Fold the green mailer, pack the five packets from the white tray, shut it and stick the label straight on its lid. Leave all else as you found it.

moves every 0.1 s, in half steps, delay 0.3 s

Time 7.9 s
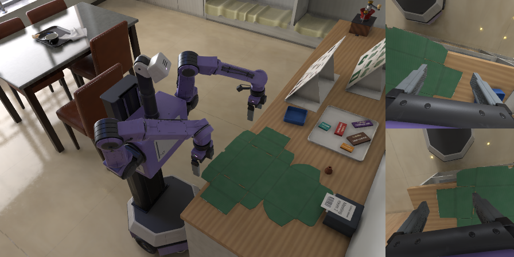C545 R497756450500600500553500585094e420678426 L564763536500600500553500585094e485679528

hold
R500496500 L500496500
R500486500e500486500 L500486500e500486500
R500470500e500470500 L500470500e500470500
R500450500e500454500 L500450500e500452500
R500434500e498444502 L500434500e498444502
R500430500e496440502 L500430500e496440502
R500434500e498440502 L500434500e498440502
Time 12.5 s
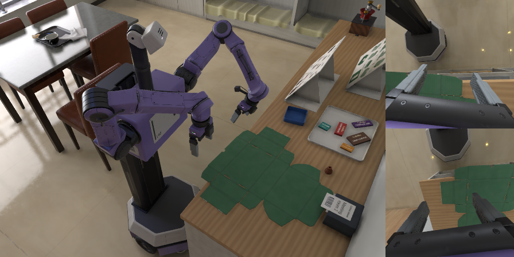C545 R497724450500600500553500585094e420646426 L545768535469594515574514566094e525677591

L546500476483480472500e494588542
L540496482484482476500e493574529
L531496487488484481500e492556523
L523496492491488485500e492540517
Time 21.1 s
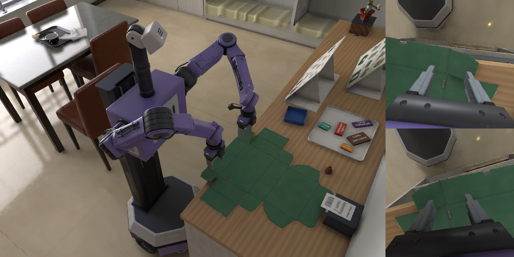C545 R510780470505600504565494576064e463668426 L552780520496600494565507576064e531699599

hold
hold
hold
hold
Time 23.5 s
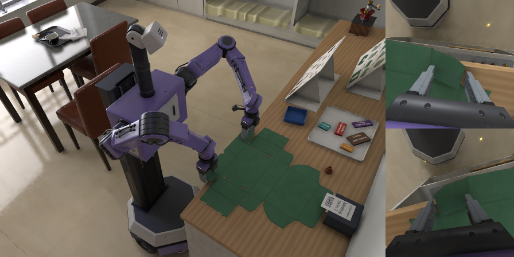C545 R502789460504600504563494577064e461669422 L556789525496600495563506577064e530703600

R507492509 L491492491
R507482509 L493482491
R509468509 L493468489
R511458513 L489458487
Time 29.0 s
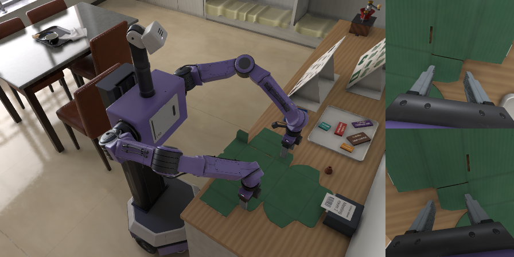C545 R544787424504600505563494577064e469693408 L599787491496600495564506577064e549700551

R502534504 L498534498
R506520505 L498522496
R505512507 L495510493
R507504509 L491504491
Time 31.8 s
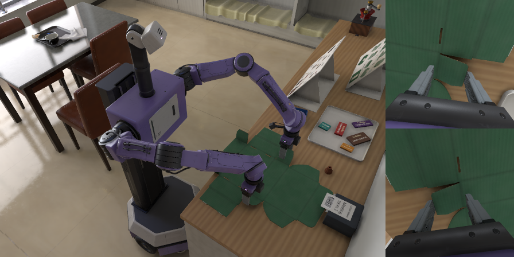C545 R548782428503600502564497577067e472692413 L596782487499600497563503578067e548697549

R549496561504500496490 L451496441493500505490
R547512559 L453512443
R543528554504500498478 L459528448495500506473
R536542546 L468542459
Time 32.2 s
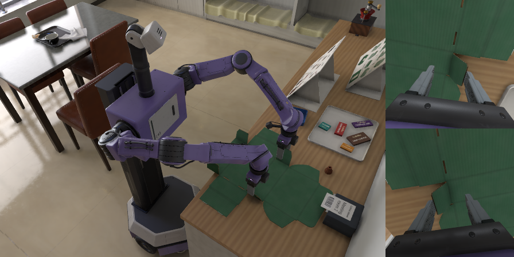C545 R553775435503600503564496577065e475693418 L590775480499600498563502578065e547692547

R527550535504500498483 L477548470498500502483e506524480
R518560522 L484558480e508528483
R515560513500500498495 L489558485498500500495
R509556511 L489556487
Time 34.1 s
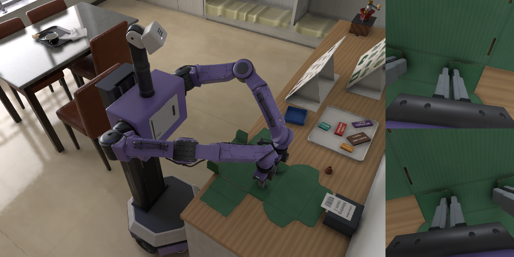C545 R563790448504600504563494578010e483708431 L580790468497600495562506578010e547698538

R492484499e493486485 L500484516e502492520
R489460489 L508460519
R479436470 L523436532
R464420456500500502528 L532420549500500500528
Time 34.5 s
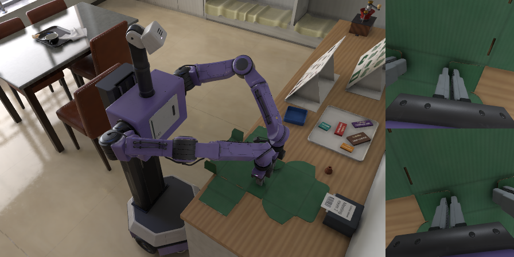C545 R561790451505600504559494581010e482706431 L577790472498600495558505581010e547695541

R448406455 L526408565
R433400466500500502540 L511400575500500500540
R406414477498500502536e429396441 L493414596502500498535e476456602
R377442482498500502525e417400438 L477442620504500498530e472470622
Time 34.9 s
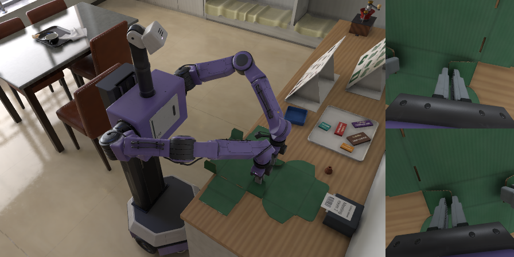C545 R559783448505600505558493581028e480699426 L579783476497600495558506581021e546692546

R359476479498498504500e412416435 L475478638e472492632
R354502468e412430435 L484504647504500498500e470510632
R358524452e414450434 L500526647e470528626
R365540441500500504500e416468434 L515542642e471542614
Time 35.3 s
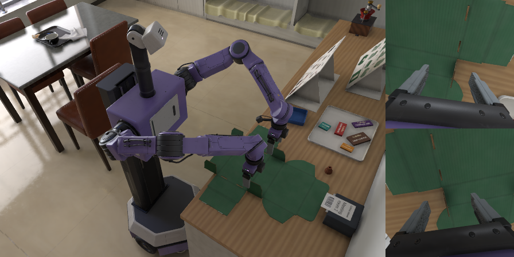C545 R547770443504600504558494581092e470684417 L580770489498600495558505581092e543685561

R375554436e427484439 L520556632e475554598
R391566440e443500446 L521568616
R422576454e471512463 L518578588
R450580473e496524478 L511582555
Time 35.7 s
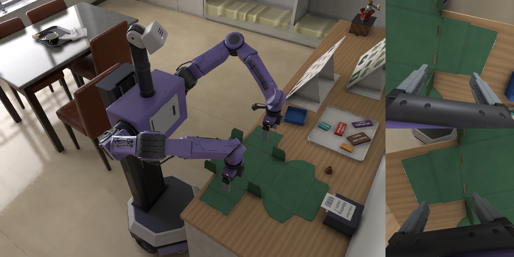C545 R526772437503600503558495581092e457675407 L579772511499600496558504581092e539688580

R475562488 L506562527
L503538510
hold
R498504500
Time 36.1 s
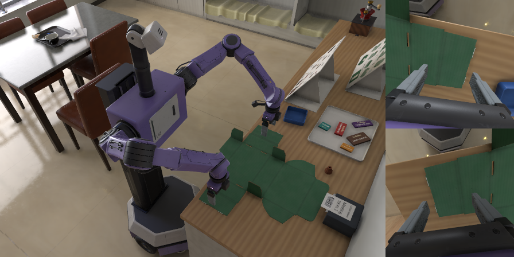C545 R512782430503600503558496581092e451676400 L582782526499600496558504581092e536696590

hold
hold
R504518502 L500518500
R503532506 L498534502
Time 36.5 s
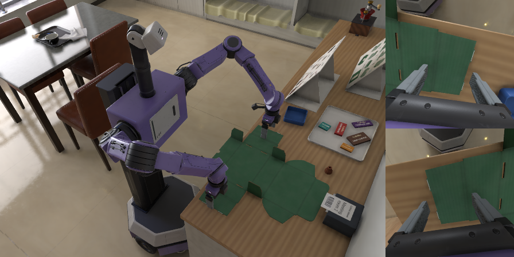C545 R511787429502600503558496581092e452678400 L582787527499600497558503581092e537697590

R503538506 L498540502
R503534506 L498534500
R503522506 L498520496
R505510507 L495510493
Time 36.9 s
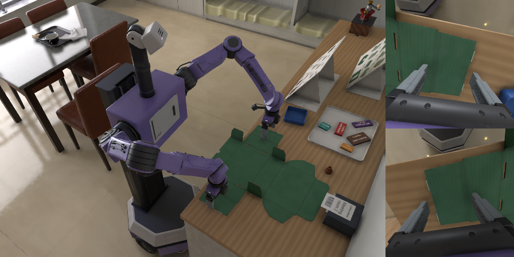C545 R511789429502600503558496581092e453679400 L582789527499600497558503581092e537697589

R507506509 L493506491
R509504511 L491504489
R509494513 L493496489
R507484511 L493484489
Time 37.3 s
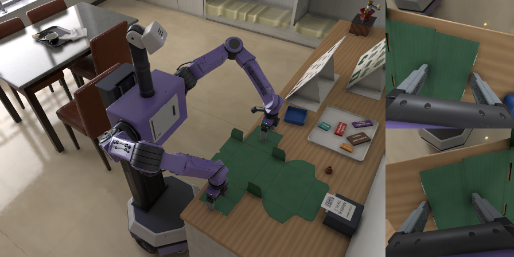C545 R512792430502600502558497581093e456680402 L582792527499600497558503581091e538698588

R509466511e486486497 L495466489
R507452511e482482496 L493452489
R500458502e477484490 L498458500
R493480491 L503480508
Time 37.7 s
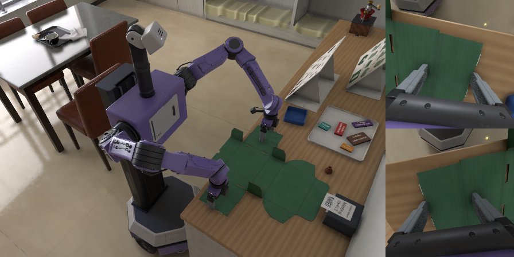C545 R513792431502600502558497581093e457680402 L581792526499600498558503581093e539698588

R491518487 L509518513
R493544487 L509544511
R498544498 L504544502
R504528504 L496528496
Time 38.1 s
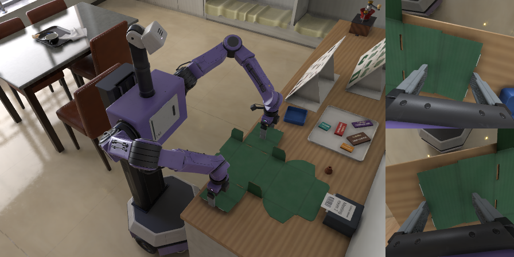C545 R513786431502600503558497581092e454678402 L581786526499600497558502581092e537696589

R505510509 L493512491
R505500511 L491500491
R505492511 L493492491e500502502
R507482509 L495480491
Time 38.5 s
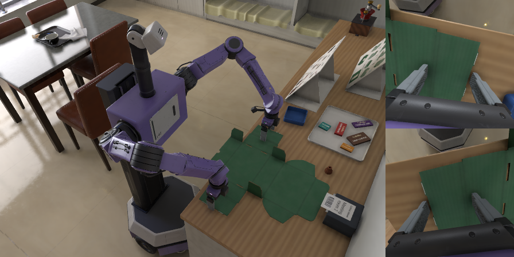C545 R512792430502600503558496581092e456680401 L582792527499600497558503581092e538697588

R509468511e490488501 L493468487
R511456515e488484501 L487456485
R516446524e487482505 L482448478
R521442530e491480509 L477444470
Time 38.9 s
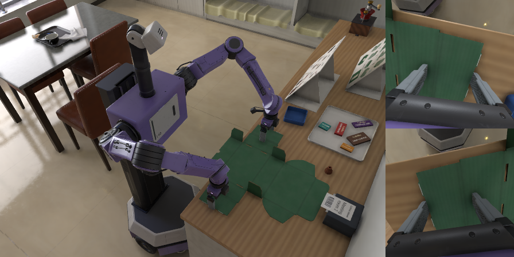C545 R513792431502600503558497581094e456680402 L581792526499600498558503581093e538697588

R527444539e499480516 L472446461
R532450545e504484518 L468452455496500504500
R537456552e512488523 L463458448
R543464558e518494526 L459466444
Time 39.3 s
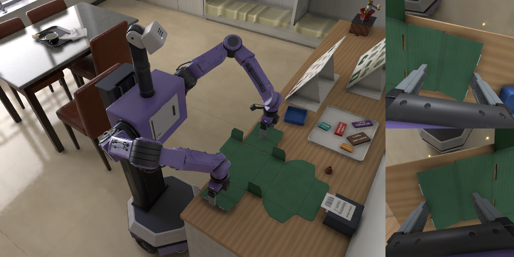C545 R514785433501600501558498581094e455677403 L580784524500600499558501581094e537695588

R547472561e525498530 L457472440
R546478565e531502535 L456478438
R544490562e537508538 L456490438
R543504560e541516538 L455506440
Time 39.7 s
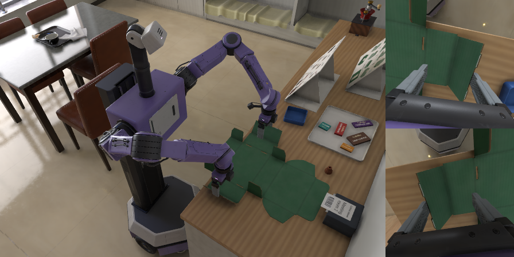C545 R518777439501600502558498581093e456674407 L575777518500600498558502581092e537691586

R541520556e545522538 L459520444
R537532554e545528538 L463532448
R534542547e543532536 L466542453
R530548543e541536534 L470548457
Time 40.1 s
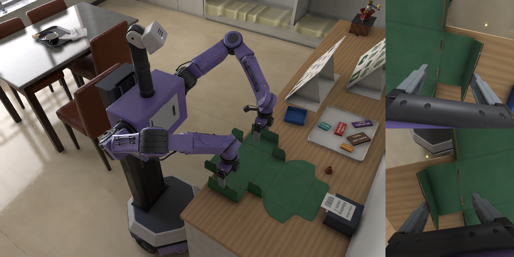C545 R525775448502600503558497581092e462675413 L568775509499600498558503581092e538687581

R527554537e537538530 L473554463
R521558530e534538525 L479556470
R514556521500500498500e528536519 L484556478
R509550513 L489550487
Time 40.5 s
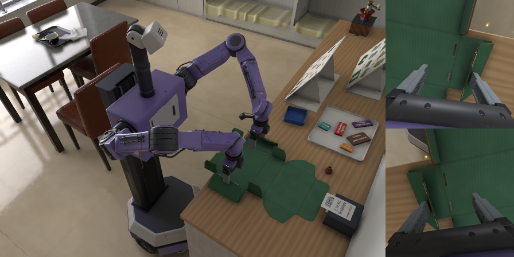C545 R530780456502600503558497581092e468680419 L563780501499600498558503581092e541686573

R505536507 L495536493
hold
R502510502
hold
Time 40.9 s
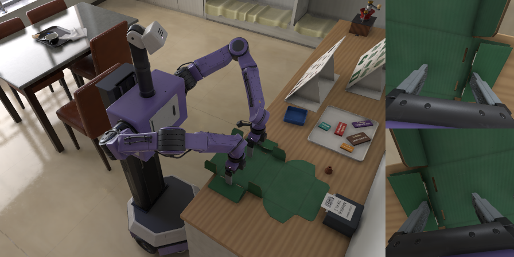C545 R533788460502600503558497581092e473685422 L560788497499600497558503581092e543688567

hold
hold
R498478496 L502478504
R493452489 L507454511
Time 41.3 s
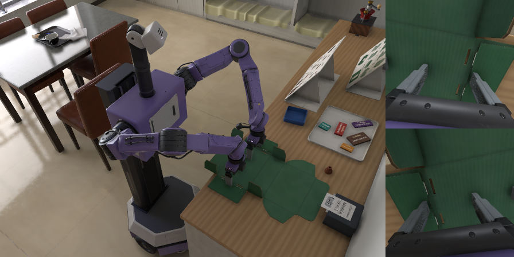C545 R533791460502600502558497581092e474687423 L560791497499600497558503581092e544689566

R482428476 L518430524
R470420461 L528422539e474484560
R459428446 L539428556e473496570
R452446433 L548446567e475506572
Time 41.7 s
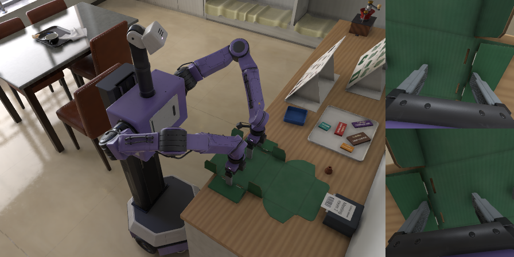C545 R533789460502600503558497581092e473685422 L561789497499600497558503581091e543688567

R450482431e447478441 L550482569e482520563
R454516435 L546514565
R466544453 L532544547
R481554472 L519554528
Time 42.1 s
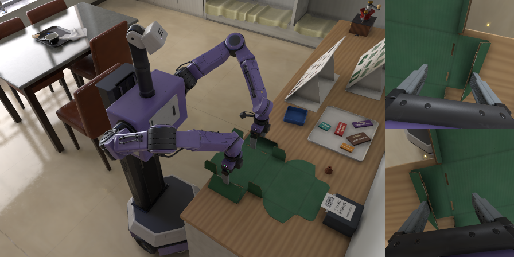C545 R528778453503600503558496581092e465677416 L565778504499600497558504581092e539686577

R493544487500500500500 L509546511500500500500
hold
hold
hold
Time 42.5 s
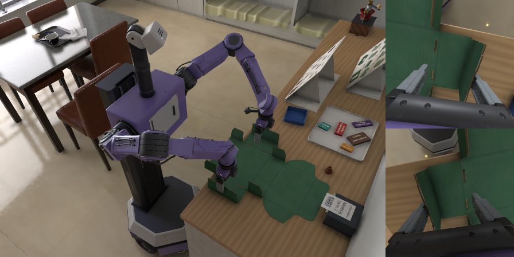C545 R522781445503600503558496581092e461677410 L571781512498600497558504581092e539690582

hold
R502526502 L498524498
R506548505 L498548498
R506556505 L498556498
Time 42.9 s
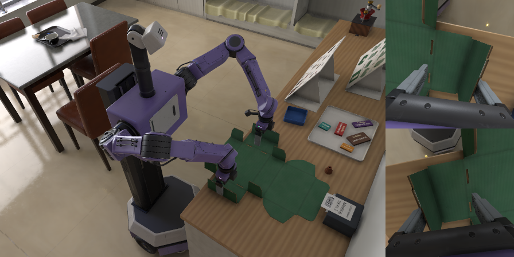C545 R522785444503600503558496581092e462678410 L572785513498600497558504581092e539691582

R506546503 L498548498
R504528504 L496528496
R503514506 L495512493e504508496
R505504509 L493504491
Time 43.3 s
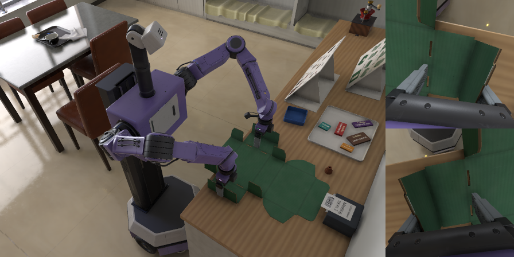C545 R522790445503600503558496581092e465681411 L571790513498600497558504581092e541693580

R507502511502500500500 L491502489
R507494513504500498500e499504494 L493494489498498502500
R507482513506500497500e491498487 L493482491496498504500
R507462511511500493500e478488478 L493462489491500507500
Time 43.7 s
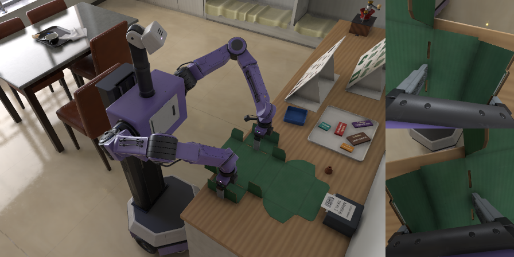C545 R523792445503600502558497581093e467683412 L571792512499600497558503581091e542693578

R509442515515500487500e465480469 L489442485485500511500
R514428521522500484500 L484428478478500516500
R516426526526500482500 L482426476474500518500
R511448515521500486500 L489450485479500514500
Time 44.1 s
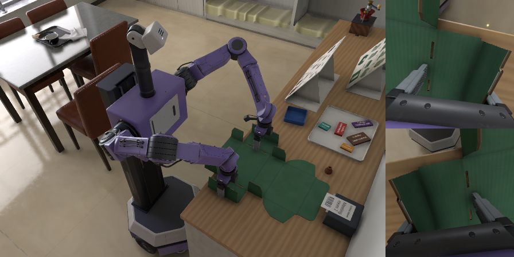C545 R524791446503600504558495581094e466682411 L571791511498600496557504582094e541693579

R500478500 L500480500
R490504483 L511506515
R482514474 L518514524496500504500
R484512478 L514510521
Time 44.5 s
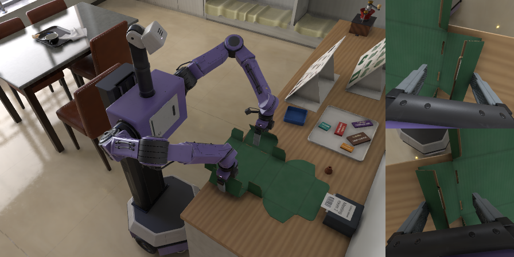C545 R525781448510599513557483580094e460679406 L569781509491599487557516581093e539693585

hold
hold
hold
hold
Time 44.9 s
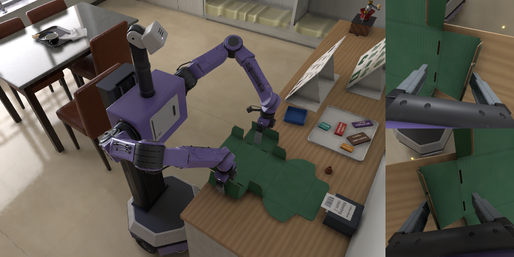C545 R523782445512598517557479580092e457680402 L571782512489598483557520580092e538695588

hold
R498470500496500504500 L500472500504500496500
R500440502491498505500e489472513 L498444500509502493500e492480503
R505408511487490505500e486460521 L494412501513510489500e486468505
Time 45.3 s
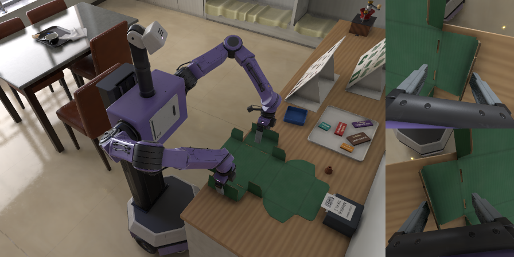C545 R523782445512598517557479580092e456680402 L571782512488598483556521580092e538696588

R508398519486476503500e488462523 L486400505513520487500
R517418534486452497500e500480518 L471418507511544487500
R526448547491430489500e513506507 L459446510509566489496
R533476557496414484500e522528498 L449474511505582490500
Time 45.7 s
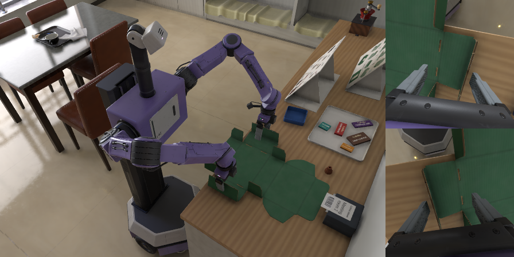C545 R523774445510599513555484582092e455677403 L571774513492599487559515579092e537693589

R536492562498408480500e527540492 L445490513505590492500
R536496562498406478500e531546493 L442496515503594494500
R536498564500404478500e533550493 L442498515503596494496
R538500568500404476500e535554495 L442498515503596494500
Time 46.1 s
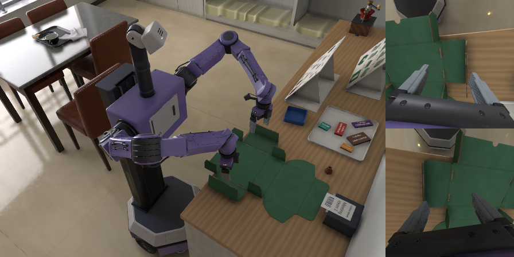C545 R527765452511599512523486596092e455675405 L565765514495600493582508557088e534691591

R543506572502406474500e540562500 L442500515501594494500
R554520585505414468500e547570508 L443500513501594494500
R567536599508422463500e554580519 L442500515501594494496
R576548612512432459500e559590530 L440504516503594494500
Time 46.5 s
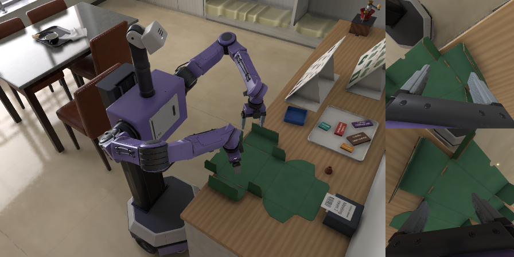C545 R532765462515597518472487595092e460682404 L556765516496600497599504511084e532695596

R581556616514438459500 L440514518503588494500
R576566610516448463500 L448546517503566494500
R567576597513458469500 L460578516500540498500
R553584575510474479500 L475596512
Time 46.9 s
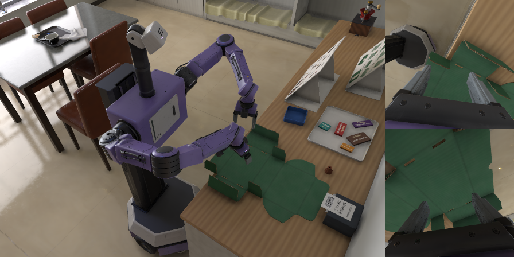C545 R542770476522593529435492575092e468694407 L548765518498600499593501463080e530700600

R539582554505486486500e532574545 L487594507
R523562532 L494566503
hold
L498514500
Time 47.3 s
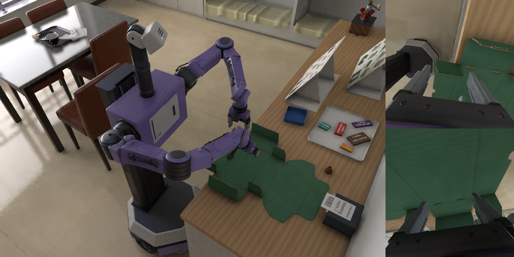C545 R552781491528587540419499559092e476708414 L542776521500600499582500442080e529705603

hold
hold
hold
R504514504 L502500498
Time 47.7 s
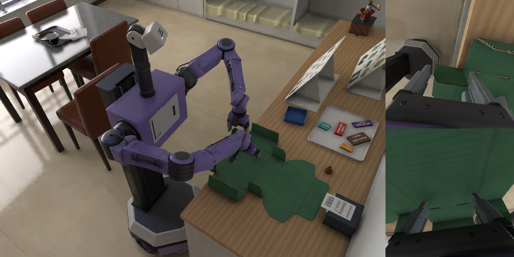C545 R554787494529587541418500557092e478714418 L541782521500600499581500442080e530707602

R507526509 L502500496
R507534511 L507500495
R505534507 L509500493
R502524504 L509498493
R500520502 L509498493
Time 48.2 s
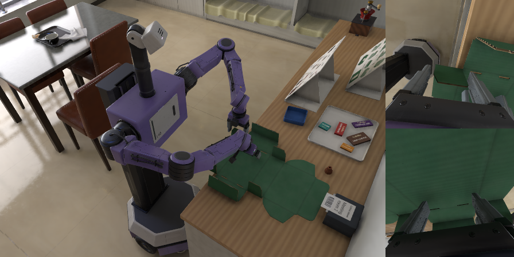C545 R555788494529586541418500558092e479715418 L541782521500600499582500442080e530706602

L513494493
L515490493
L517484492
L519480488
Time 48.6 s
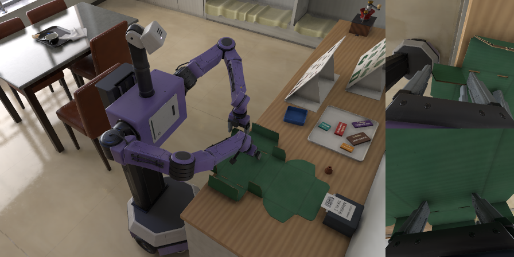C545 R555790495530586542418500558092e479717420 L542782520500600499582500442080e531705600

L524476484
L530474481
L536472477
L545474472
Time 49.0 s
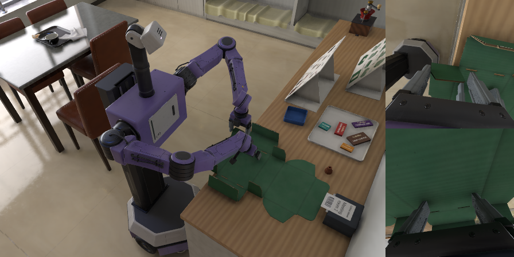C545 R555790495530586542418500558092e479717420 L544780519500600499582500442081e532703599

R500520502 L551476467
L558482461
L562490458e524478454
L564500458
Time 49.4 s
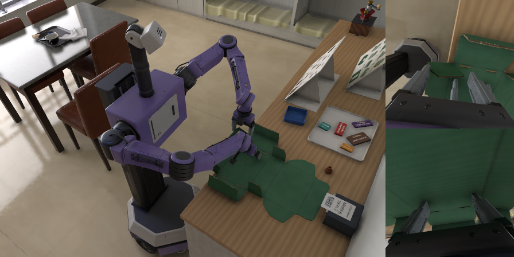C545 R555790495530586542418500558092e479717420 L547776516499600500582501442082e533699596

L564512460
L560520461
L553528467
R500518500 L543532472
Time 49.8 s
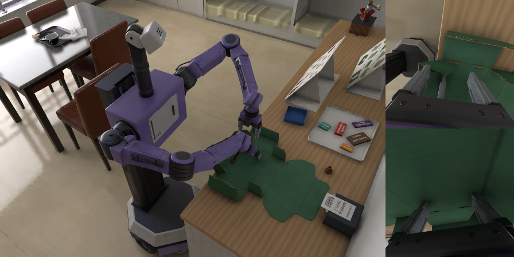C545 R555790495530586542418500558092e479717420 L555772511499600500582501442081e537694589

R496504496 L532530481
R493488489 L523526488
R488462481e488472475
R483432472e481460462 L506518499498500496500
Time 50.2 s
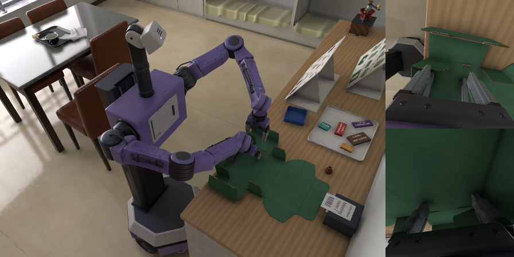C545 R555790495530586542418500558092e479717420 L563774505498600500582501442079e541693581

R479404466
R473392465
R456400482
R441424505
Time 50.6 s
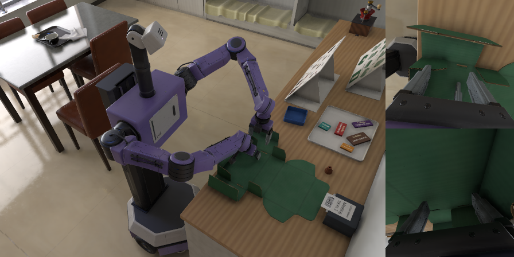C545 R554787493529586541418500558092e478714417 L566775503499600500582501442079e542693579

R447480529e489470491
R468536545
R496580548
R518598542
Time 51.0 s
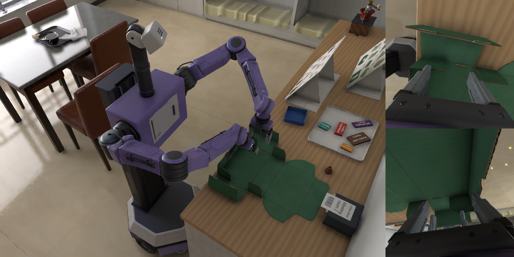C545 R548772489530586541419500558092e473703410 L566775503500600500582500442079e542692578

R529592531
R534580521e523558536
R527568515e517550530
R521556510e512546521
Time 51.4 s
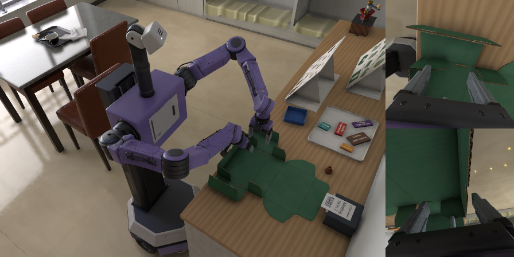C545 R545779495529586541418500558092e476705414 L566775503500600500582500442079e542693578

R512540505
hold
hold
hold
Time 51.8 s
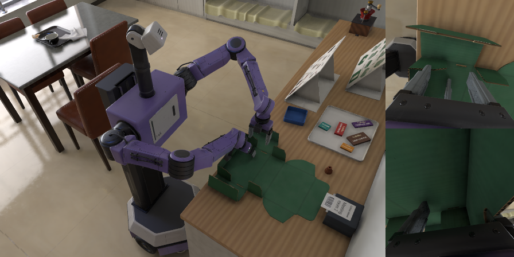C545 R549790498529586541418500558092e479713419 L566775503499600500582500442079e542693578

R506520503
hold
L502512504
L502492504
L506470501
L532458483
